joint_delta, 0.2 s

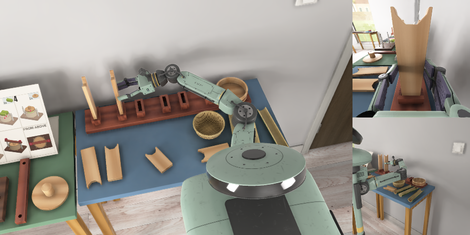R joints 29 99 -87 75 -15 47 -70, 822 337 173, -1 98 -21, 100 1 0, 61. Torso joints 618. Base. Camera -281 249 1341, 61 -8 -79, -19 -98 -5

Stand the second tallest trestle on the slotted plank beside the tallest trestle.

R503494499506498496497490 B500500500
